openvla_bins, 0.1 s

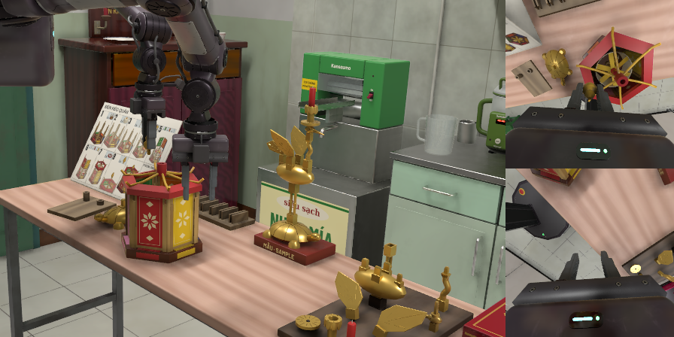R -111 52 1322, -5 96 27, 99 1 14, 42. L -262 -65 1620, -5 96 27, 46 26 -85, 25. Base. Camera 1392, 4 -96 -26

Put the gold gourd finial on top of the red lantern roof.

128 128 128 128 128 128 96 137 127 115 128 128 128 0 128 128 128
